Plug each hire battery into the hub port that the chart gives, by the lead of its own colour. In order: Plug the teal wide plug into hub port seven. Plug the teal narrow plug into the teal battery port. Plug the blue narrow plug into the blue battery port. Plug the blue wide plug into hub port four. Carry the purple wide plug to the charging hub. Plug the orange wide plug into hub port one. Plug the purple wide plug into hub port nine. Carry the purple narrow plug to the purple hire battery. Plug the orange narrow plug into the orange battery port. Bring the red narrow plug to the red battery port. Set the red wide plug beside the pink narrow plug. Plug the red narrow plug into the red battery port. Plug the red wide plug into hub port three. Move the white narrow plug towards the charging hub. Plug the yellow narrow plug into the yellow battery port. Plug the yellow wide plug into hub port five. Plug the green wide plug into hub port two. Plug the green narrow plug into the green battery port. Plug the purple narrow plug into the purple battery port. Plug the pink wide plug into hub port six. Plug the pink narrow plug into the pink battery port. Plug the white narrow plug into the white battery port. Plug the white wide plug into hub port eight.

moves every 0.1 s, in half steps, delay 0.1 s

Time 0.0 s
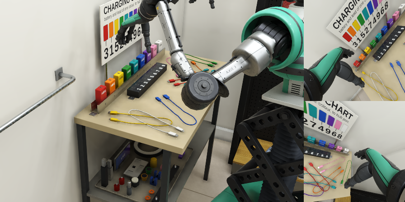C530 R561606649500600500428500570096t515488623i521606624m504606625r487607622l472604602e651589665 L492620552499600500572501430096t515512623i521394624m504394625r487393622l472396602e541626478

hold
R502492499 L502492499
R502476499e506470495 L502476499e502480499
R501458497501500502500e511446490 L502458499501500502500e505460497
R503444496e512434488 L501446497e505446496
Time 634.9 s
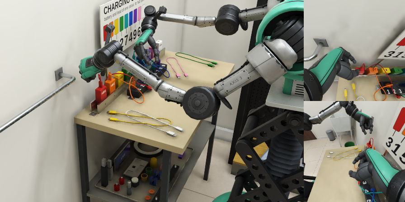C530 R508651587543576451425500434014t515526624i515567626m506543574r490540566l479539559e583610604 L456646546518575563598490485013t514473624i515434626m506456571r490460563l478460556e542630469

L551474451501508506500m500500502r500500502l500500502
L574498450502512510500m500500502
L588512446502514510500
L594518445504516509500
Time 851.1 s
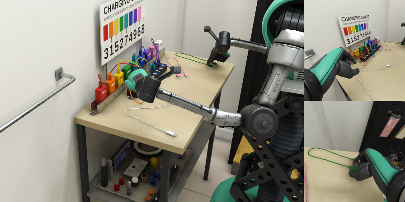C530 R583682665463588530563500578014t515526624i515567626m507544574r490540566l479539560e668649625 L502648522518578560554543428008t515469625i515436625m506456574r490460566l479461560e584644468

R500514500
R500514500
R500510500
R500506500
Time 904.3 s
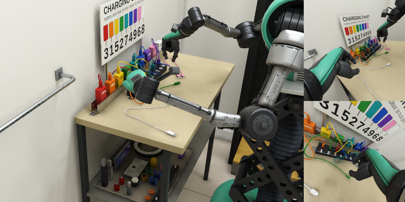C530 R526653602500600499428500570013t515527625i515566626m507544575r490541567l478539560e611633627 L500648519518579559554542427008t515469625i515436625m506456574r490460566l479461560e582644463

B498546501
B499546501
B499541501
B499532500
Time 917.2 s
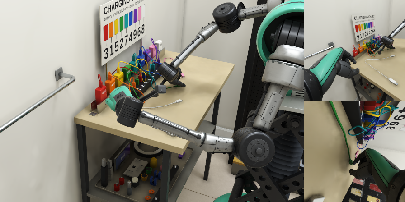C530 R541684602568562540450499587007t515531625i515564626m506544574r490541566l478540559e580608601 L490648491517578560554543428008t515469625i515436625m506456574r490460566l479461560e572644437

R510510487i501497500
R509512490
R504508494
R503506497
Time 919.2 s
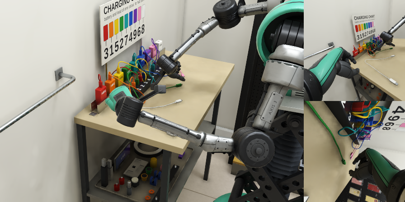C530 R539676604568562539450500587011t515528625i515566626m506544574r490541566l478540559e581604604 L489648491517578560554543428008t515469625i515436625m506456574r490460566l479461560e572644437

hold
hold
hold
R492512508500504500500t500506500i501494500
R487524515500506500500
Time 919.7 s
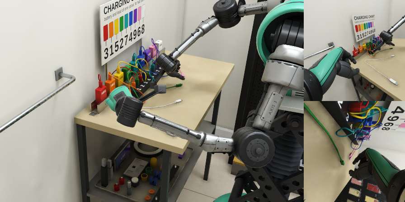C530 R539676605568562539450500587011t515528625i515566626m506544574r490541566l478540559e581604605 L489648491517578560554543428008t515469625i515436625m506456574r490460566l479461560e572644437

R484530518500508500500t500502499i500498499
R484526518500506500500t500510497i501490497m500500499r500500499l501500499
R490516513501504502500t500501500i500499500m499500500r500500501l501499501
Rm500500501
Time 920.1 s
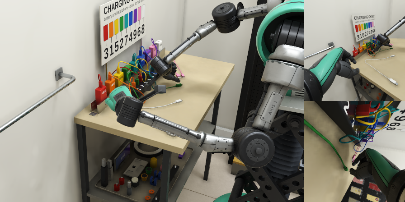C530 R536681608571561535455500589002t515534624i516559625m506544574r490541566l478540559e579607600 L489648491517578560554543428008t515469625i515436625m506456574r490460566l479461560e572644437

Rm500500501r500500501l500500501
hold
hold
R500504500
R500508500
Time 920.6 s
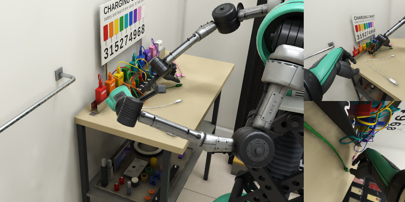C530 R536682609570562535455500589002t515534624i516559625m506544575r490540567l479539560e579608599 L489648491517578560554543428008t515469625i515436625m506456574r490460566l479461560e572644437

R500510500
R500510500
hold
hold
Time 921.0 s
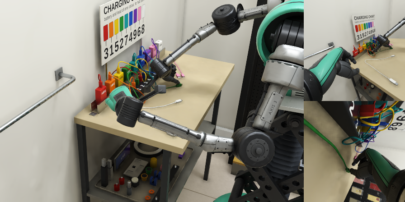C530 R535684609570562535455500589002t514534624i516559625m506544575r490540567l478539560e579609598 L489648491517578560554543428008t515469625i515436625m506456574r490460566l479461560e572644437

hold
Rt503500500
hold
Rt504500500
hold
Rt505500500
hold
R502494499e496490502
R504488494t506500501e496486506
R510488478
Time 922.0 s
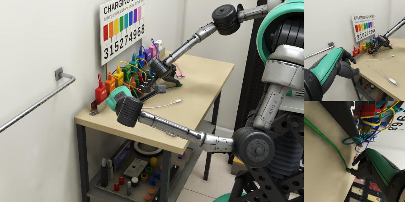C530 R536684609570562535455500589002t515534624i516559625m506544575r490540567l478539560e579608598 L490648491517578560554543428008t515469625i515436625m506456574r490460566l479461560e572644437

R517494464t499500500
R514496472t497500500
hold
R502500499t498500500
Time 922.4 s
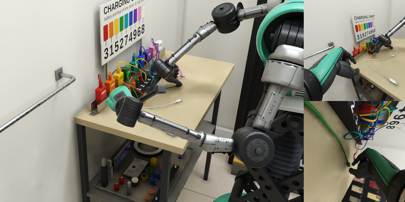C530 R538682603570562536455500589002t517534625i516559625m506544575r490540567l478539560e579607599 L489648491517578560554543428008t515469625i515436625m506456574r490460566l479461560e572644437

hold
hold
hold
R500504500
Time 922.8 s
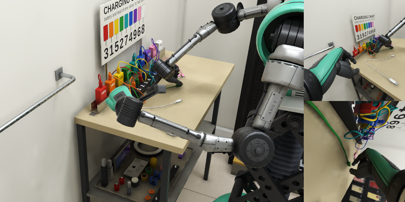C530 R538682603570562535455500589002t515534625i516559625m506544575r490540567l478539560e579607599 L489648491517578560554543428008t515469625i515436625m506456574r490460566l479461560e572644437

R500508500
R500510500
R500510500
hold
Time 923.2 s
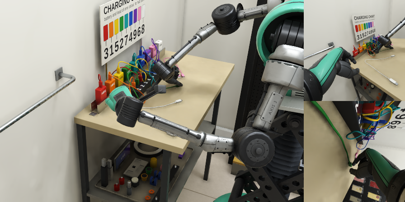C530 R538684603570562535455500589002t515534625i516559625m506544575r490540567l478539560e579608598 L489648491517578560554543428008t515469625i515436625m506456574r490460566l479461560e572644437

hold
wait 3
R500502504
R497502508
R495504513
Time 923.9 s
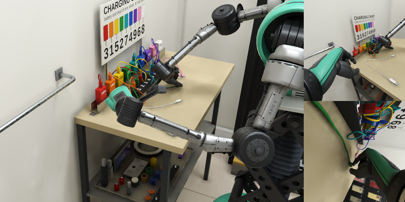C530 R538684603570562535455499589002t515534625i516559625m506544575r490540567l478539560e579609598 L490648491517578560554543428008t515469625i515436625m506456574r490460566l479461560e572644437

R493506514
R495508513
R497508508
R499506507
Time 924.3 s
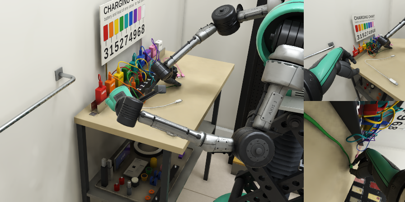C530 R537685606570562535455500589003t515534625i516560625m506544575r490540567l478539560e579609597 L489648491517578560554543428008t515469625i515436625m506456574r490460566l479461560e572644437

R498506505
R498508505
R499508503
R498508501
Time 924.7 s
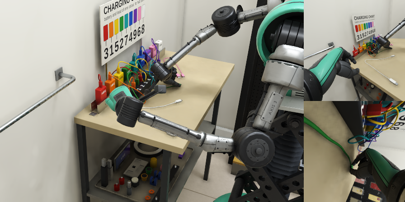C530 R536687607570562535455500589003t515534625i516560625m506544575r490540567l478539560e579610596 L490648491517578560554543428008t515469625i515436625m506456574r490460566l479461560e572644437

R500508500
hold
Rt501502499
hold
Rt502502499
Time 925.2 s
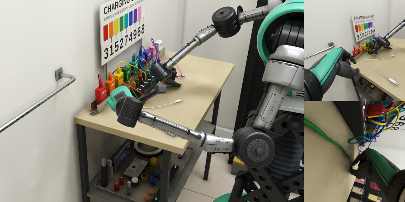C530 R536687607570561536456499590003t514533625i516559625m506544575r490540567l478539560e579610596 L490648491517578560554543428008t515469625i515436625m506456574r490460566l479461560e572644437

hold
hold
R500510500501500502500t502502500
R500510500506500504500t501504499i500497499m500500499r500500499
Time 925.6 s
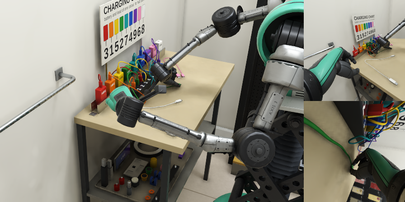C530 R536687607570561536455499590003t514533624i516559625m506544575r490540567l478539560e579610596 L490648491517578560554543428008t515469625i515436625m506456574r490460566l479461560e572644437

Rt502508498i501493498m500500497r500500497l500500498
Rt503512496i502489496l501500497
Rt503510497m500500497r500500497
Ri502490497m500500497r500500497l501501497
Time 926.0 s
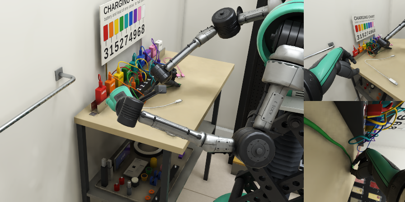C530 R536687607570561538456495590001t513535624i516559625m506544573r490540564l478539558e579611595 L490648491517578560554543428008t515469625i515436625m506456574r490460566l479461560e572644437

Ri502490497m500500497r500500497
Rt503511497i502489496m500500497r500500497l500500498
Rt503512496i502487495m500500497r500500497l500500498
Rt504515495i503485494m500500497l500500498
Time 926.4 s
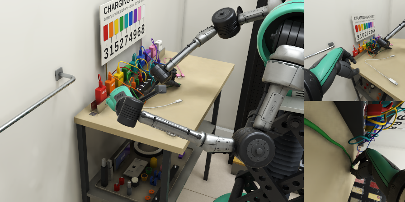C530 R536687608569561538456495590001t514535624i516558625m506544570r490540561l479540555e579611595 L490648491517578560554543428008t515469625i515436625m506456574r490460566l479461560e572644437

Rm500500497r500501497l500501498
Rm500500497l500501498
Rm500500497
R502498499
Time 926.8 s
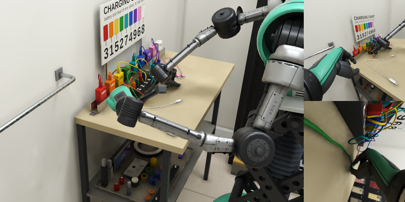C530 R536687608569561538456495590001t514536624i516558625m506544565r490541557l478541552e579611595 L490648491517578560554543428008t515469625i515436625m506456574r490460566l479461560e572644437

R502488499m500501498r500501499l500501499
R500480500
R500476500t502510497i501490497r500501499
R502474499t502505498i500494498r499501499
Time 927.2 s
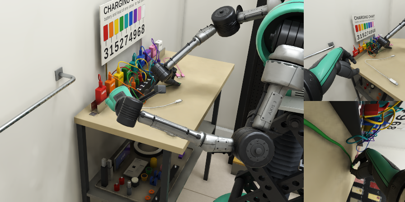C530 R536685607569562538455496589001t515536624i517558625m506545563r490542556l478542551e579610597 L489648491518578560555543428008t515469625i515436625m506456574r490460566l479461560e572644437

R502472499
R500480500t501506499m500500501r500501500
hold
hold
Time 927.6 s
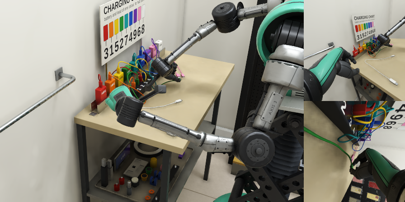C530 R536680607569562537455496589002t516534624i516558625m507545563r490543556l478542551e579607600 L490648491517578560554543428008t515469625i515436625m506456574r490460566l479461560e572644437

R500500500
hold
hold
R502484499499498503500
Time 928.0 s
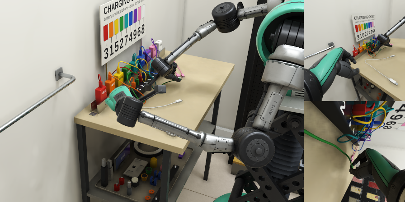C530 R536680607569562537455496589002t516534624i516558625m507545563r490543556l478542551e579607600 L489648491517578560554543428008t515469625i515436625m506456574r490460566l479461560e572644437

R502468499497496508500e504470529
R503450497495494513500e508452544
R507444491490490517500e511438550
R511452484485486522500t500509497i501492498e519434553
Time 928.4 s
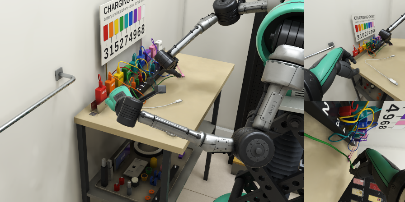C530 R536673607563568538452495588002t516534624i516558625m507545563r490543556l478542551e580601605 L489648491518578560554543428008t515469625i515436625m506456574r490460566l479461560e572644437

R515462480483484527500t500510496i501490497m500500499e524440551
R518472477482484528500t500512496i502488496e532456549
R518474477482484528500t501513496i503486495e535468546
R516476476482484528500t501515495i503485494
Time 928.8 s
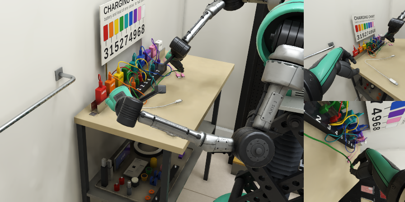C530 R539666602544583535443495582002t515535624i516558625m507545563r490543556l478542551e585589616 L489648491517578560554543428008t515469625i515436625m506456574r490460566l479461560e572644437

R512476477482482528500t501513496i502487495
R502472484482482528500t501511496i501489496
R491468489479482527500t501509497i501491497
R476468495476482526500t501508498i501492498
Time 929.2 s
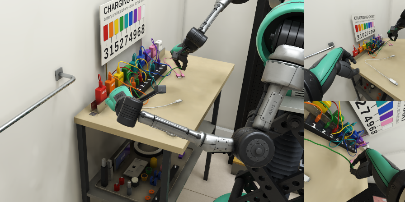C530 R539660598521594528434493575002t515535624i516558625m507545562r490543556l478542551e594584625 L489648491518578560554543428008t515469625i515436625m506456574r490460566l479461560e572644437

R466468502475482524500
R460468504475482524500t501507498i501493498
R460470504475482524500t501508498i501492497
R459468505475482524500
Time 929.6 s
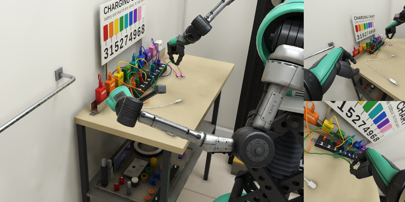C530 R532655597503599514427493568002t515535624i516558626m507545562r490543556l478542551e605582633 L489648491517578560554543428008t515469625i515436625m506456574r490460566l479461560e572644437

R455470507475482524500t501510497i501490496
R444472511475482524500t501512496i501489496
R434478518475482522500t502514495i502487495
R419480524472480521500t502516494i503486494
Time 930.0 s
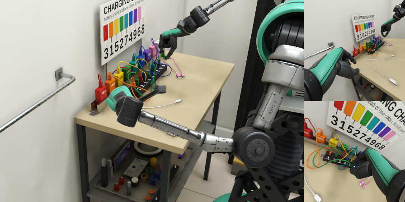C530 R519648598484598493419491558002t515535624i516558625m507545562r490543556l478542551e613582637 L490648491517578560554543428008t515469625i515436625m506456574r490460566l479461560e572644437

R407482527471480519500t502517494i503484494
R402486530471482519500e476506491
R402494530471482519500e465506485
R405500528470482517500i502483493
